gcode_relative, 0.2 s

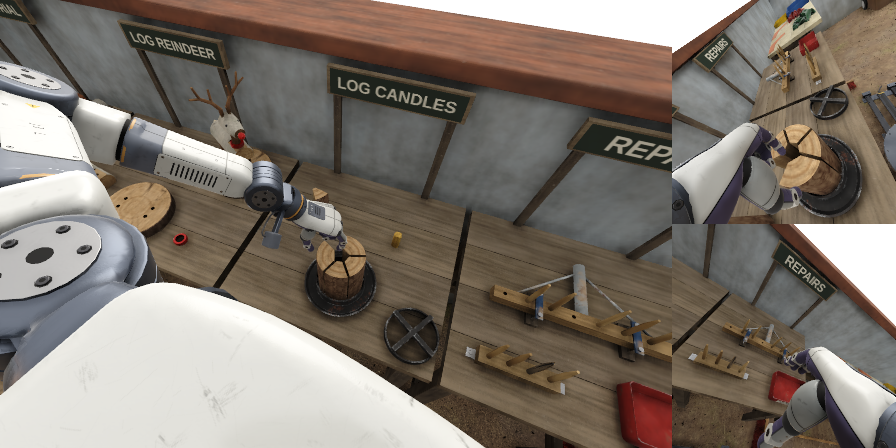R 356 -353 1130, 0 0 -100, 100 0 0, 96, tips 15 -12 123, 21 106 124, 4 106 125, -13 107 122, -28 104 102. L 393 270 992, 0 -1 -100, -59 81 -1, 33, tips 15 -14 124, 15 -80 125, 6 -43 74, -10 -40 65, -22 -40 58. Base. Head 35 55. Camera 109 41 1602, 47 33 -82, 57 -82 0

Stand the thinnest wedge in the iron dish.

T2 G91 G1 X13.8 Y12.4 Z5.6 A0.4 B0.2 C11.6 S34.4
